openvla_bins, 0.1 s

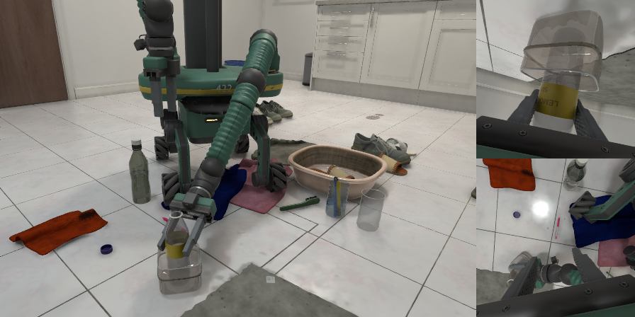R -204 -138 910, -1 93 37, 33 -34 88, 60. L -153 214 778, -29 70 -65, 95 13 -29, 56. Base. Camera 600, 2 -93 -36

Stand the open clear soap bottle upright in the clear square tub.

128 128 128 128 128 128 140 128 128 128 128 128 128 120 128 128 128
